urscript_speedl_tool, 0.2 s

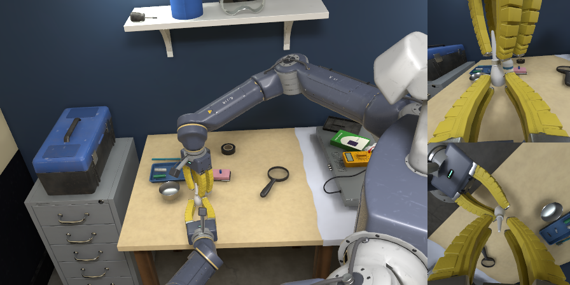R -115 898 999, 0 100 0, -67 0 74, 27. L -126 958 994, -12 0 99, 99 0 12, 23. Camera 1054, -4 58 81, 100 8 0

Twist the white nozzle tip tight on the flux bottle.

speedl(in_tool([-0.004, -0.001, 0.024, 0.00, 0.00, 0.00]), a=5) # right
rq_move(195) # right
speedl(in_tool([0.000, 0.000, 0.000, 0.00, 0.00, 0.00]), a=5) # left
rq_move(252) # left
